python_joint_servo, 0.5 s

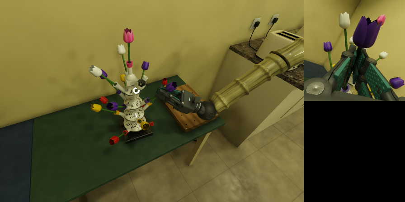R joints 98 38 46 111 101 -67 -31, 762 -12 305, 55 72 42, 71 -67 21, 5. Torso joints 731. Base. Camera 438 276 706, 55 -42 -72, -58 -82 3
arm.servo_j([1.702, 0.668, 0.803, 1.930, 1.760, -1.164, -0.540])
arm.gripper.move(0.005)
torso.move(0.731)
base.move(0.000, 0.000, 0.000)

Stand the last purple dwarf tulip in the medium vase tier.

arm.servo_j([1.646, 0.615, 0.815, 1.843, 1.752, -1.184, -0.520])
arm.gripper.move(0.000)
